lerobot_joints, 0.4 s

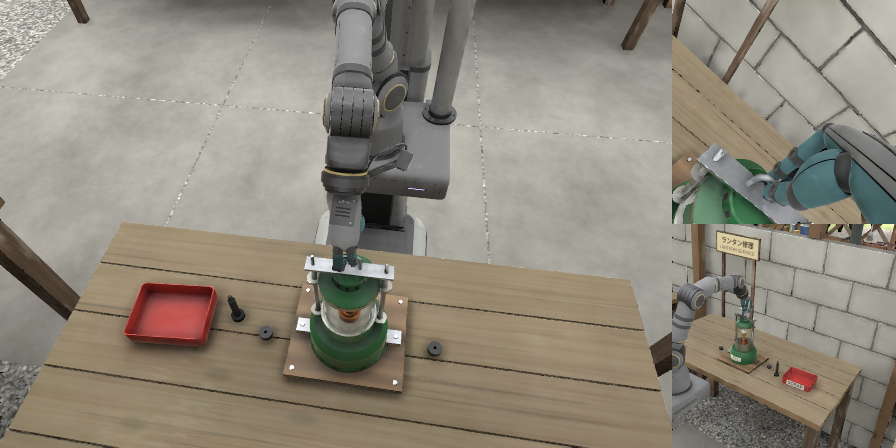R joints 44 14 50 89 -16 47 13, 551 -1 303, -3 4 -100, 100 -7 -3, 0, tips 13 32 105, 18 43 106, 3 45 105. Torso joints 475. Base. Camera 907 44 868, -59 -11 -80, -15 99 -2
{"j1.pos": 44.5, "j2.pos": 14.3, "j3.pos": 50.0, "j4.pos": 88.7, "j5.pos": -16.5, "j6.pos": 47.3, "j7.pos": 13.4, "grip.pos": 0, "thumb_x.pos": 13.0, "thumb_y.pos": 31.7, "thumb_z.pos": 105.3, "index_x.pos": 18.5, "index_y.pos": 43.1, "index_z.pos": 105.8, "middle_x.pos": 3.0, "middle_y.pos": 45.2, "middle_z.pos": 105.4, "t1.pos": 474.8, "forward.pos": 0.0, "left.pos": 0.0, "turn_left.pos": 0.0}

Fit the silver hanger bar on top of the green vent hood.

{"j1.pos": 44.5, "j2.pos": 14.3, "j3.pos": 50.0, "j4.pos": 88.7, "j5.pos": -16.5, "j6.pos": 47.4, "j7.pos": 13.4, "grip.pos": 6, "thumb_x.pos": 12.7, "thumb_y.pos": 28.8, "thumb_z.pos": 105.7, "index_x.pos": 18.3, "index_y.pos": 45.3, "index_z.pos": 106.9, "middle_x.pos": 3.0, "middle_y.pos": 48.2, "middle_z.pos": 105.6, "t1.pos": 474.9, "forward.pos": 0.1, "left.pos": -0.1, "turn_left.pos": 0.0}
